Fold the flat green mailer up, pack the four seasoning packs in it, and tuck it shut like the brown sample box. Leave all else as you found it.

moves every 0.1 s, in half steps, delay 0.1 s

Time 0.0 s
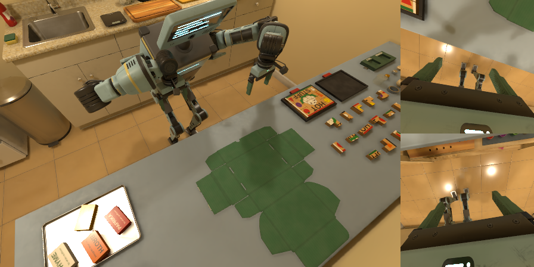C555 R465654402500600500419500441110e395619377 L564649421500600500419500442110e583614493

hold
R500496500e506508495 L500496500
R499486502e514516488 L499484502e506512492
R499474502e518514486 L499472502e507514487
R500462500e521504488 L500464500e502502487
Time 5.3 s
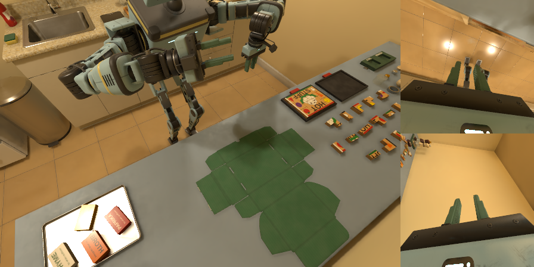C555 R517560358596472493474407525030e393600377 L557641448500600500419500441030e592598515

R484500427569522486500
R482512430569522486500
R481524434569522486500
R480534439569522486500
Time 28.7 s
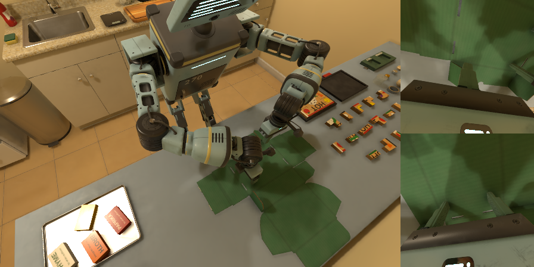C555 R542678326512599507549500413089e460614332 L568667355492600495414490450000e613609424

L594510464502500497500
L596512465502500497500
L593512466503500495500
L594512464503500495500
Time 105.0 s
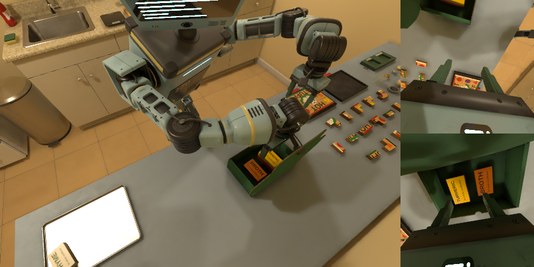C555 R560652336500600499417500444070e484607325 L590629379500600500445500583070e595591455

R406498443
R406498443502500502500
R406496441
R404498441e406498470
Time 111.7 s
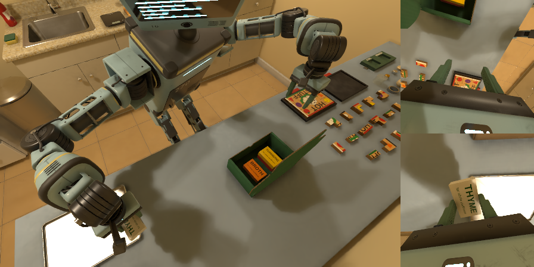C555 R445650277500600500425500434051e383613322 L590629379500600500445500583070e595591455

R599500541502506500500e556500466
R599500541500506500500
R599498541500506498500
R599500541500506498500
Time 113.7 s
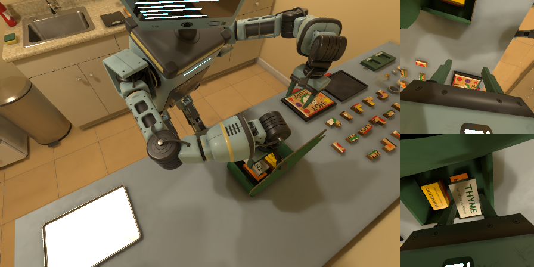C555 R549657327500600500417500444051e472615316 L590629379500600500445500583070e595591455

R508562501
R500550498
R500534498
R500518500
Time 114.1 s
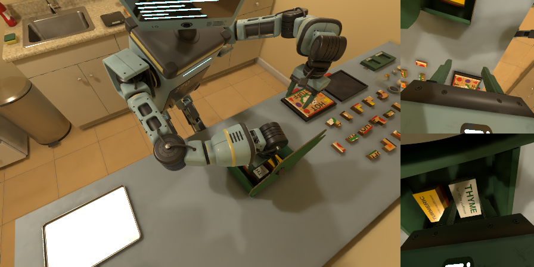C555 R551669328500600500417500444051e475622319 L590629379500600500445500583070e595591455

hold
hold
R500506500500500500519
hold
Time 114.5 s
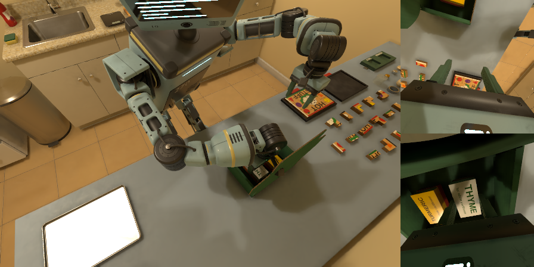C555 R551670328500600500417500444052e474623319 L590629379500600500445500583070e595591455

hold
hold
R498494500e500488498
R500466500
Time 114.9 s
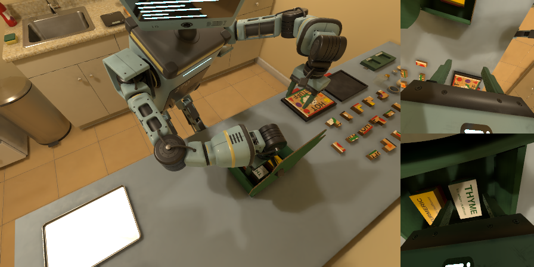C555 R551671328500600500417500444070e474623319 L590629379500600500445500583070e595591455

R498436500
R490420499502494498500
R480418497502486494500
R469440490503478490500
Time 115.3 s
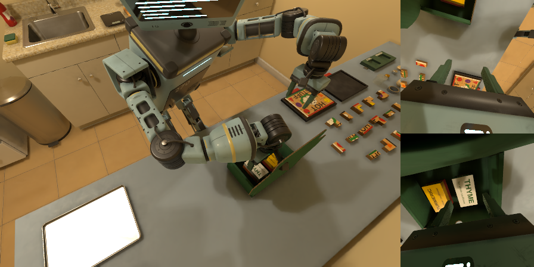C555 R549657328502600501419502441070e474617318 L590629379500600500445500583070e595591455

R463468483505470488500
R459484481507468488500
R461486479507468488500
R461486479505466486500e443504480
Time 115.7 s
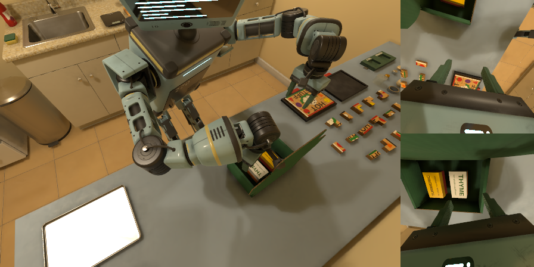C555 R541650324510599506435511425070e463615312 L590629379500600500445500583070e595591455

R461486481505468486500e441500482
R459486481507468486500
R461488479507466486500
R461488479505466486500
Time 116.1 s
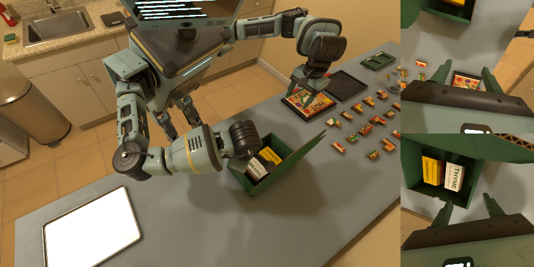C555 R532646320518597514457520412070e450616308 L590629379500600500445500583070e595591455

R461488481505468488500
R459486481505468488500
R461486481505470488500
R477492488505482492500
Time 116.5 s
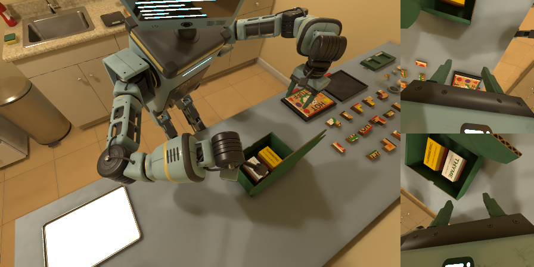C555 R524644316523595522482526405070e439618307 L590629379500600500445500583070e595591455

hold
hold
hold
E502500
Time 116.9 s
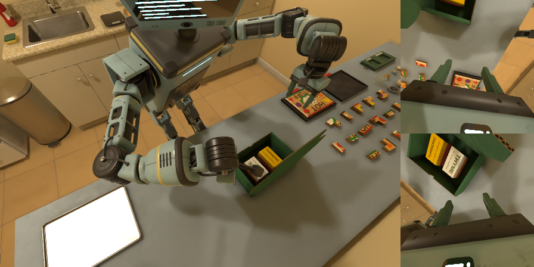C555 R522643315524594525488528405070e436618306 L590629379500600500445500583070e595591455

E518499
E547497
E582494
E609492
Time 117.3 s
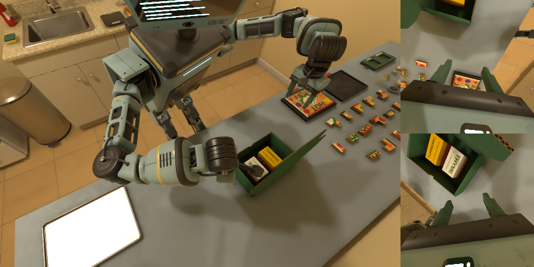C555 R522643315524594525488528405070e436618306 L590629379500600500445500583070e595591455

E620492
E613493
E589494
E553496
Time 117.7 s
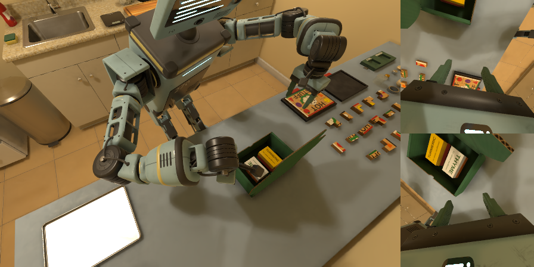C555 R522643315524594525488528405070e436618306 L590629379500600500445500583070e595591455

hold
hold
hold
hold
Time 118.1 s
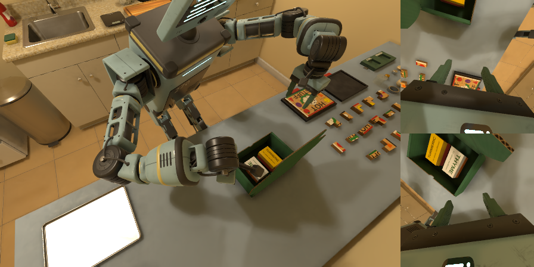C555 R522643315524594525488528405070e436618306 L590629379500600500445500583070e595591455

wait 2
B500501498
B502506490
B504514476
B506521462
